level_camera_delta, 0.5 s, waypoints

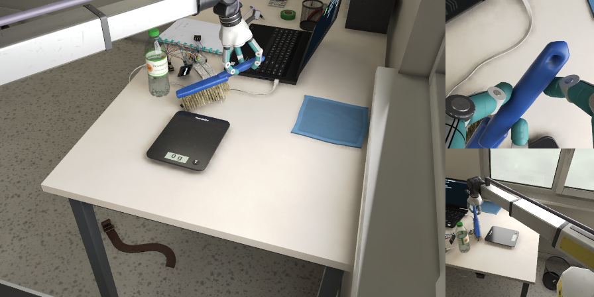R 64 672 1133, 25 96 11, 23 6 -97, 36, tips 0 -16 150, 27 17 146, -27 15 145. Camera 1544, 0 66 75, 100 -1 0

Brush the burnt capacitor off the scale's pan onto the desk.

R476500529501479500485t500522489i495485496m503487497
